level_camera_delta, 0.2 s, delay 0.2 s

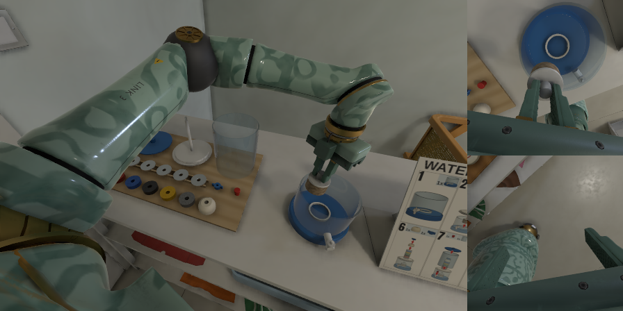R 437 599 -140, 0 100 -1, 72 0 -69, 110. L 216 349 315, 0 100 0, 51 0 -86, 17. Base. Head 36 42. Camera 1336, 0 67 74, 100 0 0

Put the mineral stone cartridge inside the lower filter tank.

R500500500500500500500 L547501499501503499484 E500500
